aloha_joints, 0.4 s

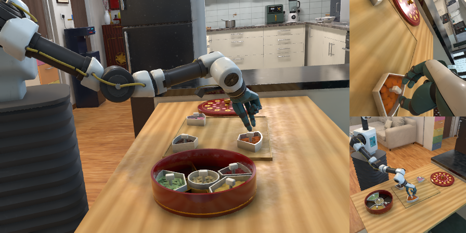R joints 53 3 50 25 -66 -66, 704 -216 849, 27 -20 -94, 58 81 0, 24, tips 15 27 124, 24 67 125, 6 66 125, -10 40 66, -22 39 60. Torso joints 339. Base. Camera 182 -1172 1215, 26 92 -28, 95 -30 -8
[0.919, 0.056, 0.868, 0.435, -1.145, -1.159, 0.26, 0.015, 0.027, 0.124, 0.024, 0.067, 0.125, 0.006, 0.066, 0.125, -0.010, 0.040, 0.066, -0.022, 0.039, 0.060, 0.339, 0.000, 0.000, 0.000]

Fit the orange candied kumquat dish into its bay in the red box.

[0.920, 0.052, 0.860, 0.435, -1.131, -1.170, 0.25, 0.015, 0.027, 0.124, 0.024, 0.067, 0.125, 0.006, 0.067, 0.125, -0.010, 0.040, 0.066, -0.021, 0.039, 0.060, 0.339, 0.000, 0.000, 0.000]
